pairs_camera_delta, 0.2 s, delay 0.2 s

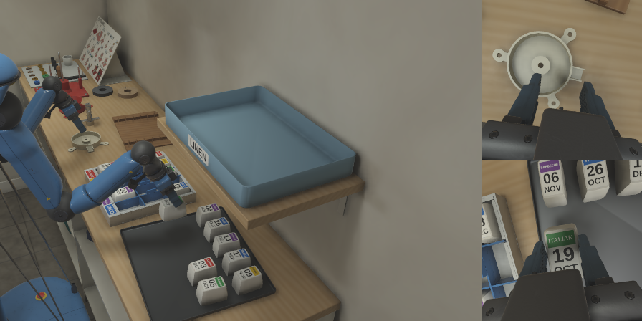R -224 127 1619, 34 68 66, 44 50 -74, 45. L -693 -148 2070, 28 68 67, 51 49 -71, 55. Base. Camera 1141, 6 -84 -54

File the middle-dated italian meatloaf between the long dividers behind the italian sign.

R: position x=-50 y=-46 z=+70 rotation rx=+0.2 ry=-1.4 rz=-0.7 grip=-2 | L: position x=+0 y=+0 z=+0 | base forward=+0 left=+0 turn_left=+0.0
